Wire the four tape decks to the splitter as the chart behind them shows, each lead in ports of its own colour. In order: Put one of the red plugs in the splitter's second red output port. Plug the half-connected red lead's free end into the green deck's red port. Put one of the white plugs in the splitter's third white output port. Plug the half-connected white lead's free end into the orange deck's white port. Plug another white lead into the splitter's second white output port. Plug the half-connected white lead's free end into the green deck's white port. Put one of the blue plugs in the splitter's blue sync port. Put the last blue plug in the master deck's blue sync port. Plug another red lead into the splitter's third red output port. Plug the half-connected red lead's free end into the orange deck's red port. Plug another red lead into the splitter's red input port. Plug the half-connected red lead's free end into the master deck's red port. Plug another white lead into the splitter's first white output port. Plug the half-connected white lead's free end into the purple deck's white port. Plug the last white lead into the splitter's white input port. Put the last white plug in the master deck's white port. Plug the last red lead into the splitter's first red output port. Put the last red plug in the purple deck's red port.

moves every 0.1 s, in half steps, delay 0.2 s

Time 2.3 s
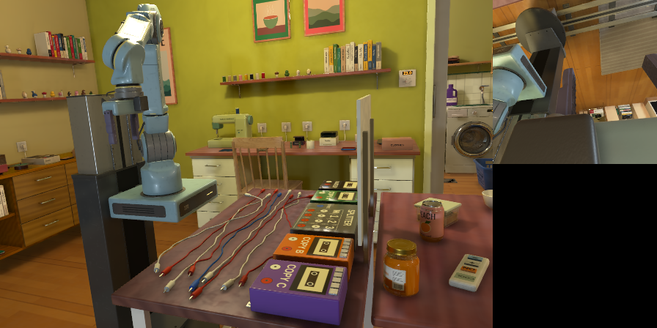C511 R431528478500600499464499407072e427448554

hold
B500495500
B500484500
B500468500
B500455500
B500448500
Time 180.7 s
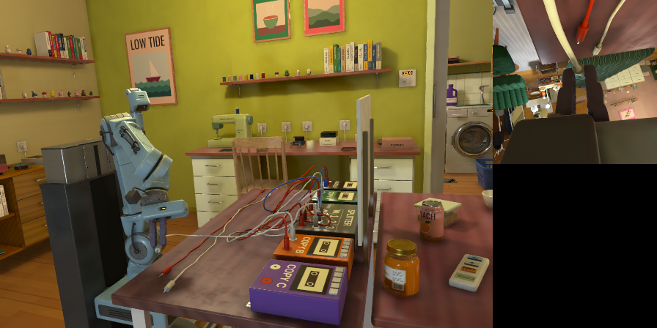C511 R446587448509583444599487496011e399527543

R547468481525522483500
R549470481523522483500
R547470479523520481500
R549472479525520481500
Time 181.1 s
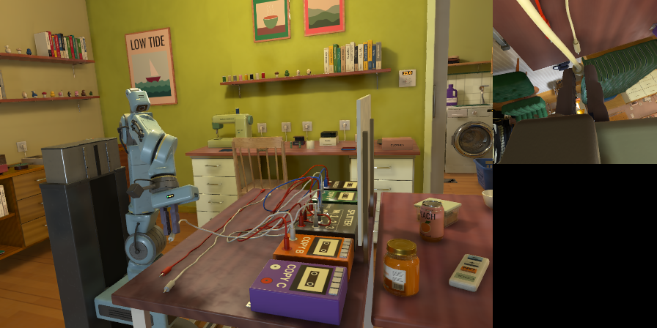C511 R456579444513590459594476477011e417527539

R549474481525522481500
R551476479525522481500e568526454
R551478479525522483500
R553482479525522483500
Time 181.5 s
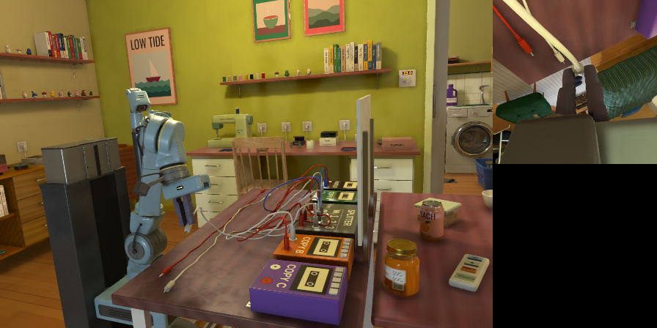C511 R465574441520594471587470460011e432531531

R553482479525522481500
R553484479523520481500
R555488479525522481500
R555490479525522481500
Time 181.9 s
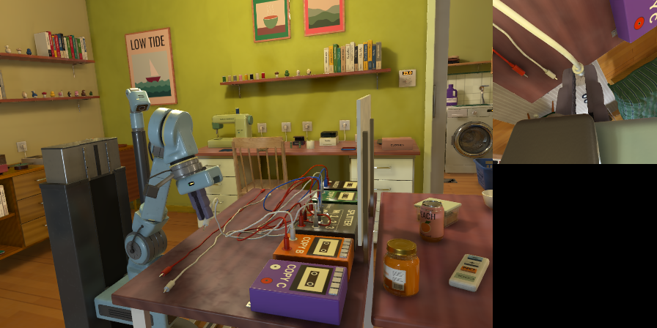C511 R478568436531594486572468439011e443538520

R557492477525522481500
R557494479525520483500
R557498479525520483500
R557498479525522481500
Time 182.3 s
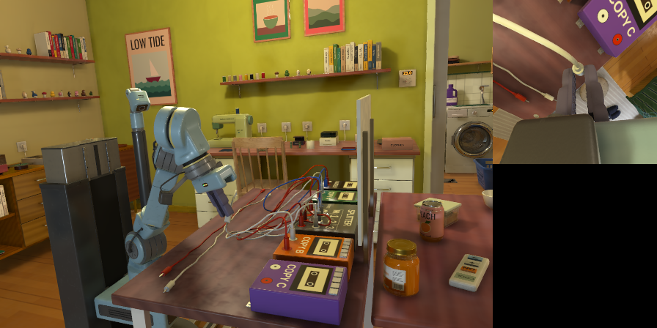C511 R490566431542591497557471423011e449545507

R555498477523522481500
R555506477523522481500
R553514481525522481500e516540465
R541532486525522481500
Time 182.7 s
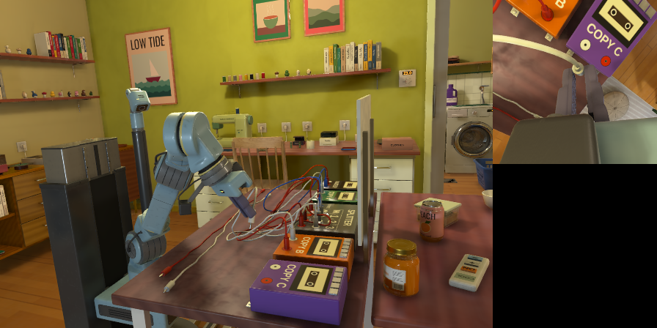C511 R502565426554584506540480411011e451555494

R526548491525522481500
R510554497521520483500
R502558500515516487500
R500546502510508493500
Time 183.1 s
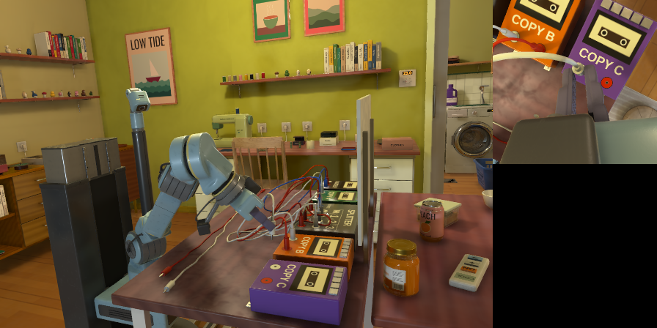C511 R511571423567573511523493403011e455559491

R500532500
R500518500
hold
hold
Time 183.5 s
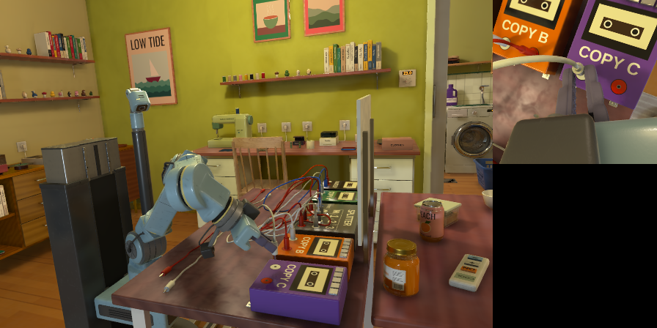C511 R512581423572568512516501401011e457558495

hold
R500504498
R500510498
R500514498
R500514500
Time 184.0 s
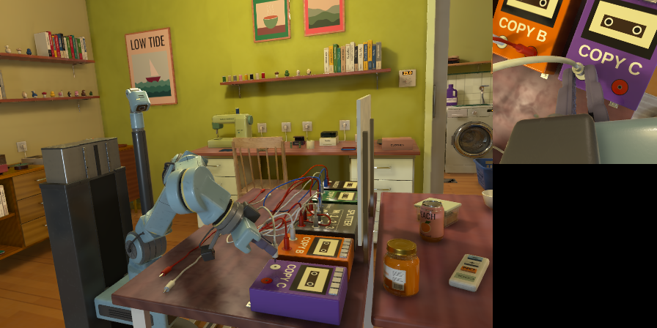C511 R512582423572568512516500401011e457558495

R500522500e512504505
R500530500500500502500e514506505
R502536500502500504500
R502532498502500504500
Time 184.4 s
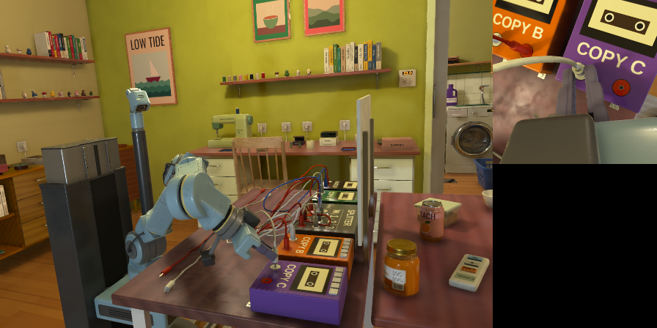C511 R512586423573568512516500401011e458558496

R502530498
R502528498
R502512496500502506500
R502498498498502504500
